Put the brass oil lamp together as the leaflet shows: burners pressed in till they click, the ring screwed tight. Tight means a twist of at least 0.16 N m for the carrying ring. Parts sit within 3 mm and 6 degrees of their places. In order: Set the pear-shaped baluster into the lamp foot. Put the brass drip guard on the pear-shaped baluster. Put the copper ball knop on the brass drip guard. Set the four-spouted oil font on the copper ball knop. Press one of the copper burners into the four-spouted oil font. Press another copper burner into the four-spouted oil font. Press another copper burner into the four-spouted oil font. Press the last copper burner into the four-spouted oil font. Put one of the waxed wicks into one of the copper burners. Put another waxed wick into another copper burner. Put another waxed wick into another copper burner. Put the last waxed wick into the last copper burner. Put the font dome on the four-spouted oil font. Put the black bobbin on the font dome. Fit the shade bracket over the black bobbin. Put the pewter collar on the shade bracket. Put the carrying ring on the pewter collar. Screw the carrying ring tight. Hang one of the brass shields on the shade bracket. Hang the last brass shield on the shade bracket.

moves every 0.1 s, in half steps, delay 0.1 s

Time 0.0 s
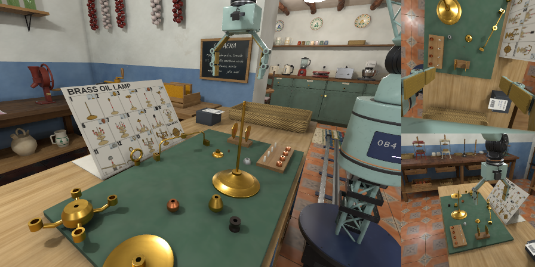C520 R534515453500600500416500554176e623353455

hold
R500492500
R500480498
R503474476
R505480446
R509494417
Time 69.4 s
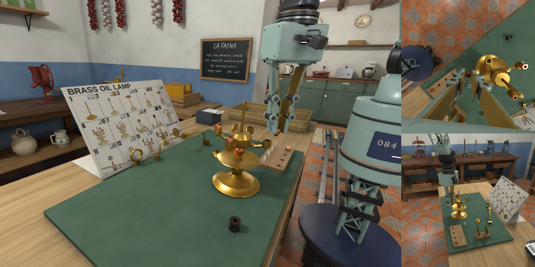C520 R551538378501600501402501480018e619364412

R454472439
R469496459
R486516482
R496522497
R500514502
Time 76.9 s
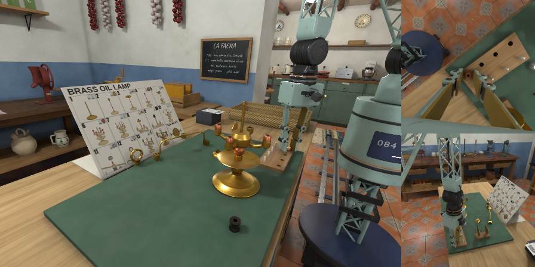C520 R588575429500600500402500480032e600373432

hold
hold
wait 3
R500490500
R500476500
R500458500
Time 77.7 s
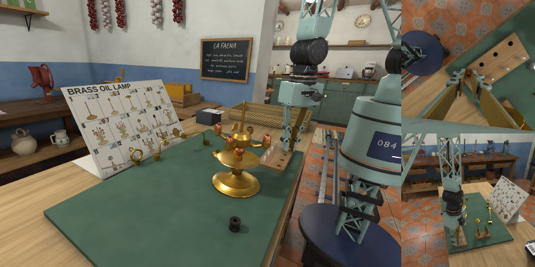C520 R588575429500600500402500480018e601373432

R497448495
R476444481
R453444463
R436448451
R429450446
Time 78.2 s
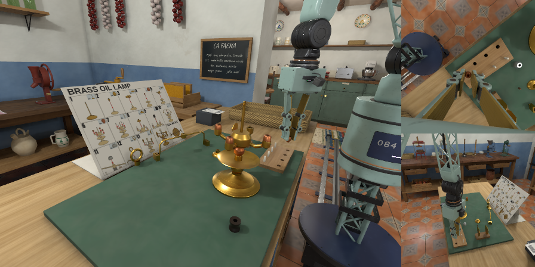C520 R583561425500600500402500480018e613363433

R425454443
R425454443
R425454443
R425452443
R425454445
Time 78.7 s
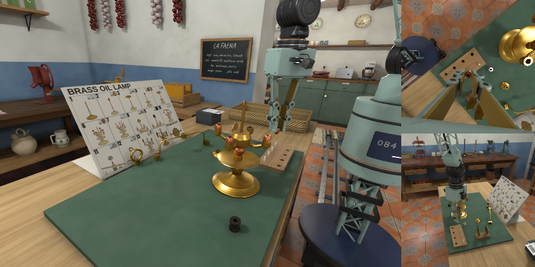C520 R564548411501600501402502480018e618360428

R425454445
R427454444
R427454444
R430462448
R440472455
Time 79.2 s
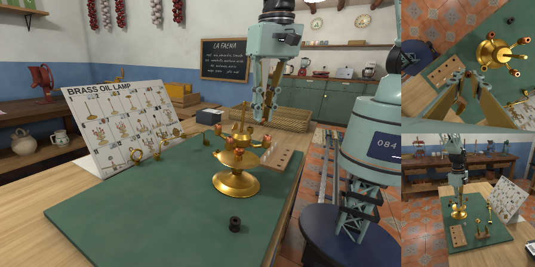C520 R545535396501600501402502480018e617362423

R462496471
R484516488
R496522499
R500514502
hold
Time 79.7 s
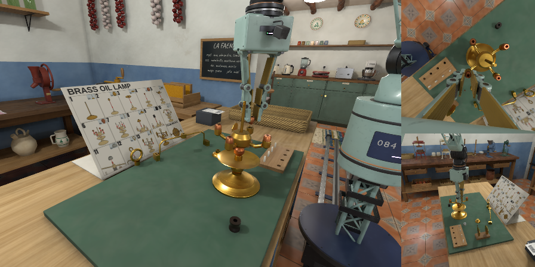C520 R536534389501600501402501480018e613366419

hold
hold
R500504500
R500510500
R500512500
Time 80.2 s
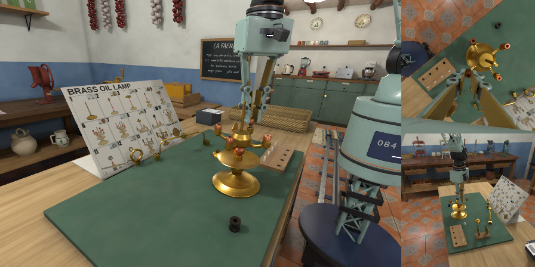C520 R537536390500600500402500480018e613366419

R500512500
R500510500
R500510500
R500510500
R500510500
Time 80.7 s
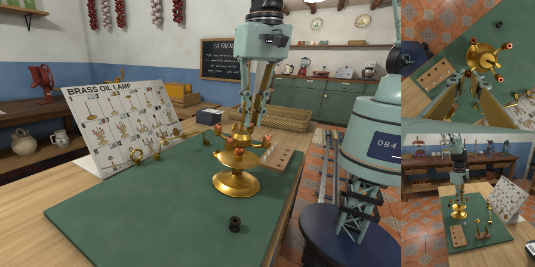C520 R537538390500600500402500480018e611367419

R500510500
R500508500
R500508498
R500506498500500500500
R500502498
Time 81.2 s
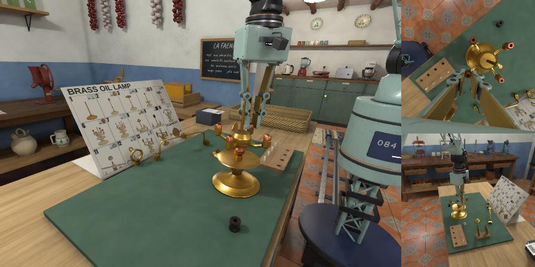C520 R537540390500600500402500480018e611368419

R500498498
hold
hold
hold
R500500500
R500500500500500500515
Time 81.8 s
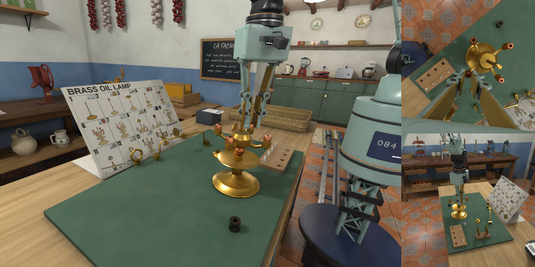C520 R537539389500600500402500480018e611368419

R500500500500500500511
hold
hold
hold
hold
R500488500
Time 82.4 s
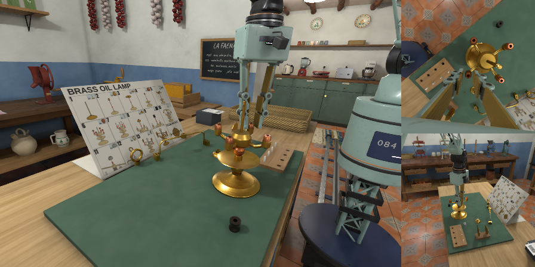C520 R537539389500600500402500480029e611368419

R502474502
R514454512
R529446522500500500496
R553462540
R572496552500500500494
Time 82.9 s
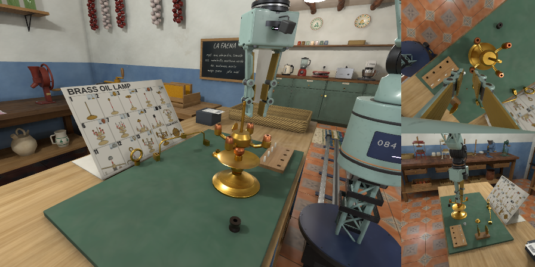C520 R541530393499600500402499480028e617362422

R573534554
R562560545
R540584530
R522596517
R509602507
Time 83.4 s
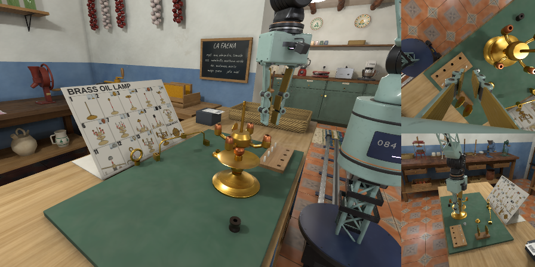C520 R556543404499600499402499480023e620359426

R504598503
R500580500
R500560500
R500536500
R502522500
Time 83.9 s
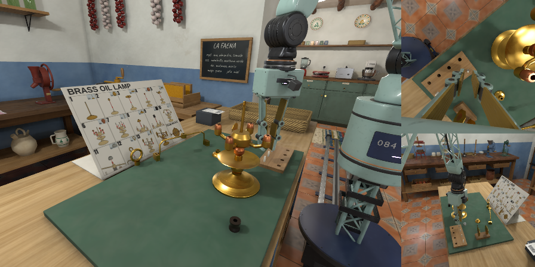C520 R557565405501600500402501480023e604372421

R502508500
hold
hold
R500508500
R500518500
R500528500
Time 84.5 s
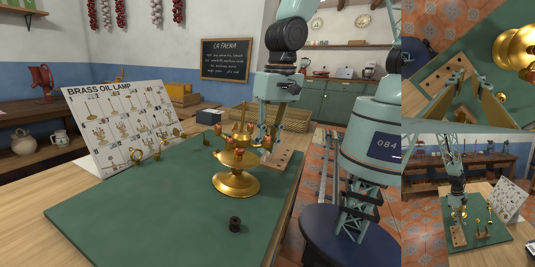C520 R557567405500600500402500480023e602374420

R500532500
R498528500
R500520500
R500510500
hold
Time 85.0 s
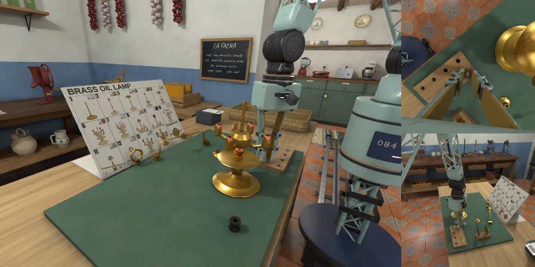C520 R557574405500600500402500480023e598380419

R500500500
R500500500500500500477
R500500500
hold
hold
hold
